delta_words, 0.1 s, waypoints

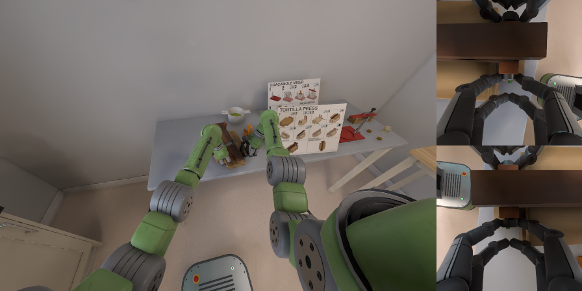R 162 662 541, -32 95 -5, -33 -6 94, 24, tips 19 -20 147, 18 20 147, -18 8 142, -18 -7 142. L 38 661 497, 27 95 16, 33 6 -94, 18, tips 18 16 147, 18 -18 146, -18 -6 142, -18 6 143. Base. Camera 730, 0 74 67, 100 0 0

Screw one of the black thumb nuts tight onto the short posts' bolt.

R right 0 tipaway 27 tipleft 10 open 12t500494500i500507500m500513503r500487504 L right 0 tipaway 0 close 14t500492497i502513495m500501500r500499500 B500501500
